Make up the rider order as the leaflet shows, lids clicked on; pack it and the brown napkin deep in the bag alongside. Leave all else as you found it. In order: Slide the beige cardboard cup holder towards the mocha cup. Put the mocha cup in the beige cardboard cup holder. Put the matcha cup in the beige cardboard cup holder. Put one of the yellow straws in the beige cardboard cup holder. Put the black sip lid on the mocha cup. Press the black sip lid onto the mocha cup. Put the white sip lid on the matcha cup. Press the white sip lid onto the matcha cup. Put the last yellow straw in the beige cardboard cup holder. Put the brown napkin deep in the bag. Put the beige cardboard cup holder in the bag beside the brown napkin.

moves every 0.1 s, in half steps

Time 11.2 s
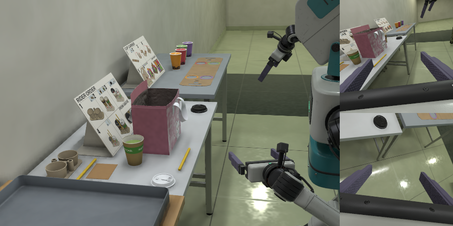C521 R612632705476578558565469569128e702596663 L558648528485514598599504514128e631676442

hold
R500496500 L500496500
R500486500e500486500 L500486500e500486500
R500474500e500470500 L500472500e502470501
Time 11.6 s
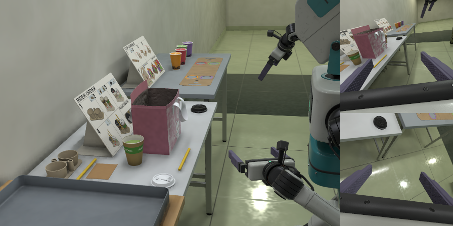C521 R612630705476578558565469569128e701595663 L558646528485514598599504514128e630675442

R500460500e500460500 L500460500e502460501
R500450500e499458502 L500452500e497456498
R500448500e497456501 L500448500e495456497
R500452500e499456502 L500452500e497456498
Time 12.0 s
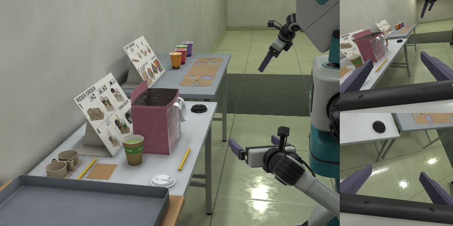C521 R612619705476578558565469569128e701586663 L558635528485514598599504514128e630665441

R500458500e500456500 L500456500e500458500
R500460500e500458500 L500460500e502458501
R500458500e500458500 L500458500e500458500
R500458500e500458500 L500458500e500458500
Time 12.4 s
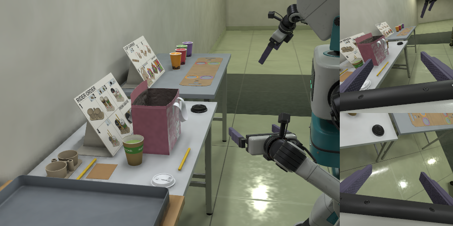C521 R612611705476578558565469569128e701576663 L558627528486514598599503514128e629656441

R500460500e500458500 L500458500e502458501
R500458500e500458500 L500458500e502458501
R500458500e500458500 L500460500e502458501
R500462500e501458498 L500462500e503458502
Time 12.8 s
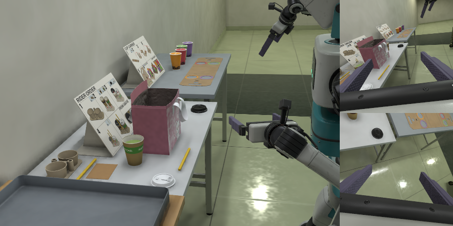C521 R612601705476578558565469569128e701567663 L558617528485514598599504514128e630646441

R500470500e502458497 L500470500e508460505
R500484500e502472497 L500484500e507476504
hold
L500500500
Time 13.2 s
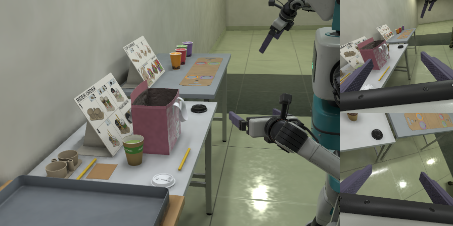C521 R612598705476578558565469569128e702561663 L558614528486514598599503514128e631641442

hold
R500498500
hold
B504500500
B516500500
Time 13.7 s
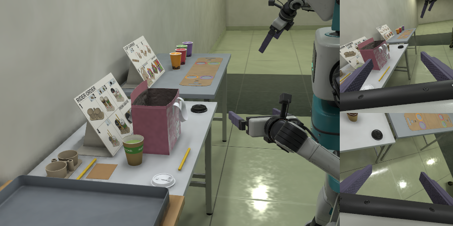C521 R611597705475578558565469569128e701561663 L558614528485514598599504514128e630641442

B528500500
B532500499
B524500499
B511500498
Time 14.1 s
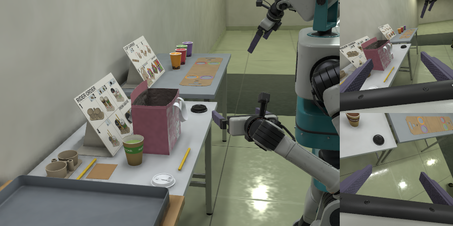C521 R600598709476578558565469569128e690561667 L546614532486514598599503514128e619641446

B507500490
B514500478
R499500502 B526499464
B536498452
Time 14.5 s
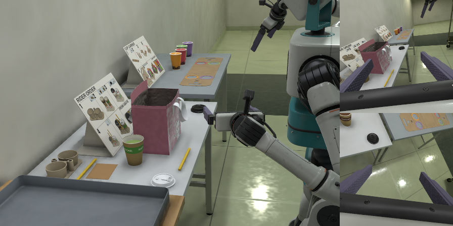C521 R606597713481578560571469563128e691561665 L538614542494514599600504506128e607641449

R499502502 L498500503 B543498442
R502502501 B548497435
L499500502 B552497429
B555496425
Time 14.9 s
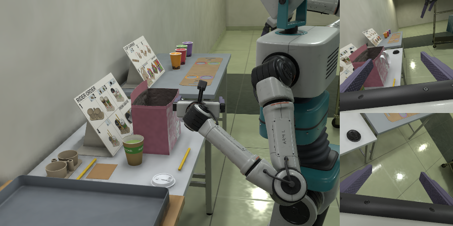C521 R620598724493578562582469548128e694561660 L519614571514514598599504485128e569641465

B555496425
R502500501 B553496427
B550497432
B545498439
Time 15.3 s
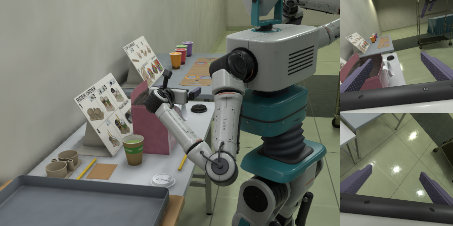C521 R638598733506578562591469529128e696561653 L505614605535514593593503464128e530641491

B538498447
B530498458
R501500498 B521499470
R500498500 B512500484
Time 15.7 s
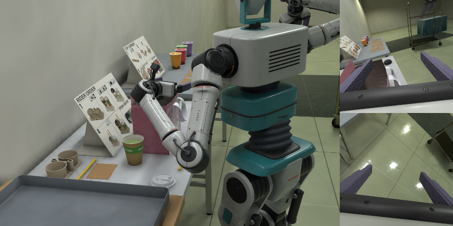C521 R648598736514578561593469518128e697561650 L501614624545514588589503454128e511641511

R497498501 L500500496
R498498499
hold
hold
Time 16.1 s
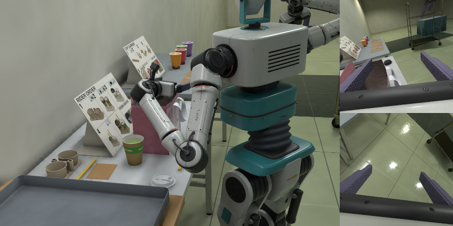C521 R648597736514578561593469518128e696561650 L502614624545514588589504454128e510641512

hold
hold
hold
L483502501500500500460
L461506501497498501460
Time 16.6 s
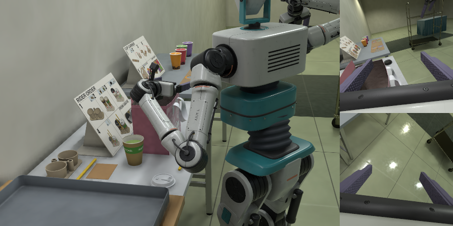C521 R648598736514578561593469518128e696561650 L500614624545514588589504454128e509641512

L431514500493494503460
L403522502488488507500
L383532500477476509460
L373540497465464513479
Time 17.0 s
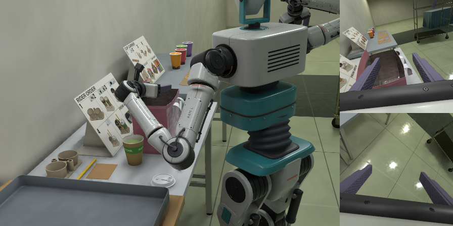C521 R648598736514578561593469518128e696561650 L480619624536525590592503462077e499637513

L379550491454456513500
L388558482446452510500
L394562476448446507500
L394564472451442502500
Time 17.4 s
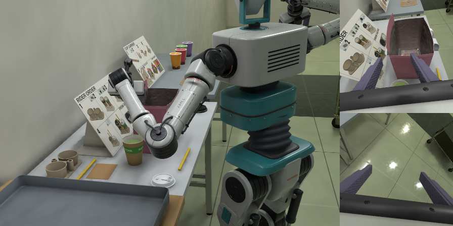C521 R648598736514578561593469518128e696561650 L455631621503559581600502495075e487623507

L395566468460438496500
L391566465468434494500
L393564467477430492500
L395562468484428492500
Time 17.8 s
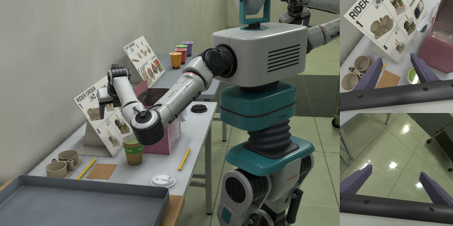C521 R648597736514578561593469518128e696561650 L435643615476576561594501535075e477612508

L396564466490428493500
L397562467492428495500
L405558470496434495500
L411554468499442497500
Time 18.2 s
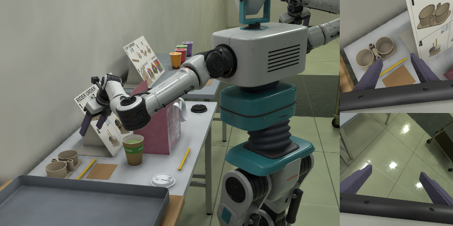C521 R648598736514578561593469518128e696561650 L410658608453582533558501581075e467604515

L412558470501448498500
L410562473501454498500
L422560481499462497500
L445548486499472497500
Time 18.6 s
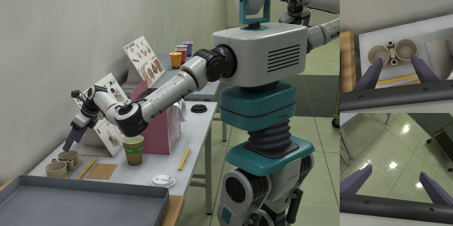C521 R647597736514578561593469518128e696561650 L391671602447583515527500596075e465615527

L469530492498482499500
L489514498
L499504502
hold
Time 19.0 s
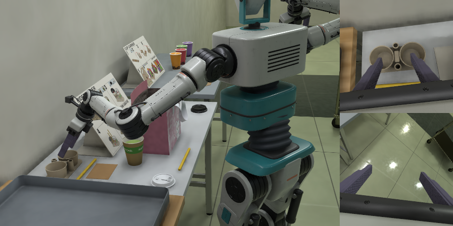C521 R648598736514578561593469518128e696561650 L387674601446584510519500598075e465619531

hold
L489512502500502500500
L478524505
L474534507500504500500
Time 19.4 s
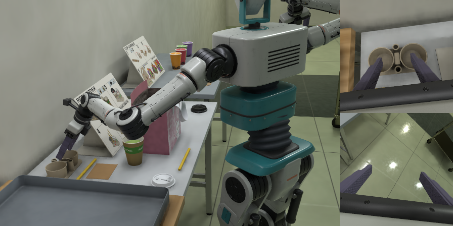C521 R648598736514578561593469518128e696561650 L383678601447584511520500598075e465620533

L476538508500506500500
L482536505
L491532503
L494526501
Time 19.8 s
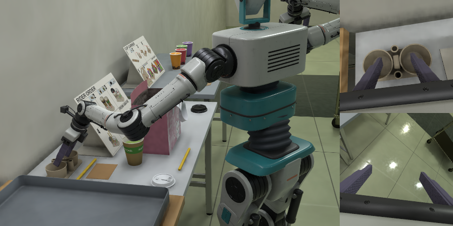C521 R648598736514578561593469518128e696561650 L380686602447584512523501597075e465623537

L497520501
L498512499
L500504500
hold
hold
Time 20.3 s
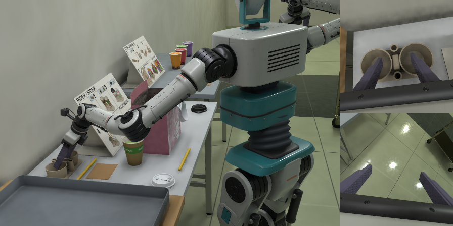C521 R648598736514578561593469518128e696561650 L380688602447584512522500597075e465624538

L500500500500500500460
L500500500500500500460
L500500500500500500460
hold
L500500500500500500460
L500500500500500500478
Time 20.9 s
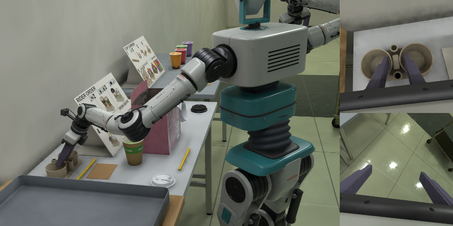C521 R648598736514578561593469518128e696561650 L380688602447584512522500597035e465624538

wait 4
L500500500500500500497
hold
hold
L500478500
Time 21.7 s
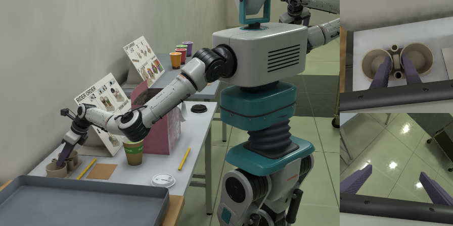C521 R648598736514578561593469518128e696561650 L380688602447584512523500597032e465624538

L500452500
L500426500
L503410502
L508390503500502500500
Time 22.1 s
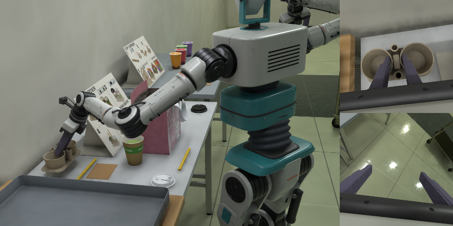C521 R648597736514578561593469518128e696561650 L380673603447584512523500597032e463619536

L514376504500506500500
L522372510500512500500
L533376515500516500500
L546384520500520500500e490464489
